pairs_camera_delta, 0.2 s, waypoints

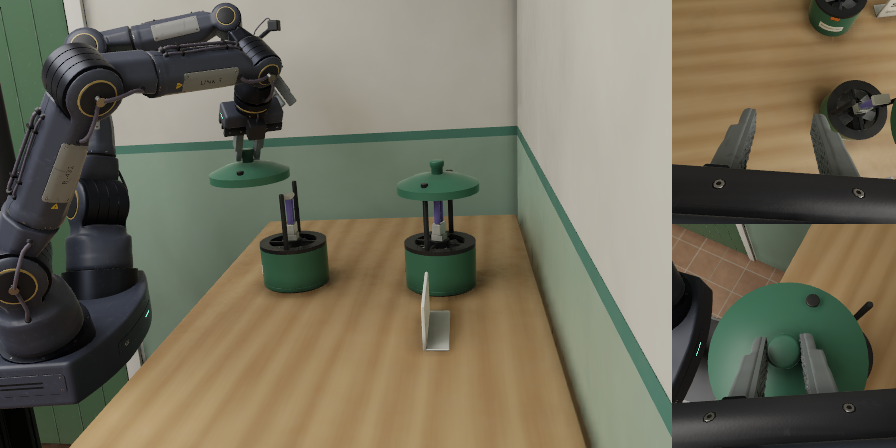R -175 -141 1393, -17 63 76, 93 -16 34, 26. L -116 -279 1602, 59 81 0, -38 28 -88, 46. Camera 526, -8 -96 -27

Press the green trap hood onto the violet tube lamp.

R: position x=+35 y=-6 z=+18 rotation rx=+0.4 ry=+0.0 rz=-0.1 grip=-26 | L: position x=+0 y=+0 z=+0
